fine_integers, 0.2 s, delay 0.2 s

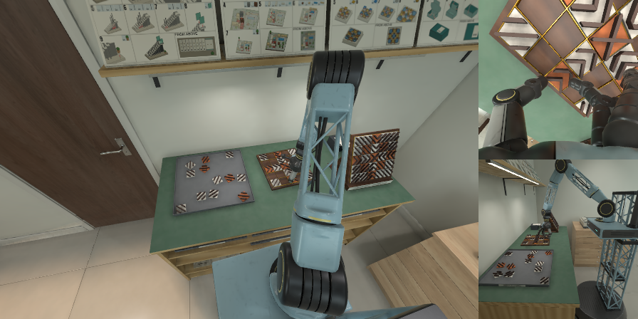R 580 -300 54, 2 2 -100, 71 -71 0, 40, tips 0 -32 176, 30 118 162, 0 31 178, -30 118 162. Base. Head -14 47. Camera 17 184 921, 66 -17 -73, -24 -97 0
57979,-30034,5405,-28930,-12032,-358,3994,0,-3213,17559,3034,11819,16197,0,3112,17773,-3034,11820,16196,0,0,0,-2471,8207

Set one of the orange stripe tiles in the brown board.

57946,-29475,7688,-28873,-12158,-353,4128,0,-3413,17559,3034,12519,15697,0,3077,17759,-3034,12485,15713,-2,0,-1,-2464,8208
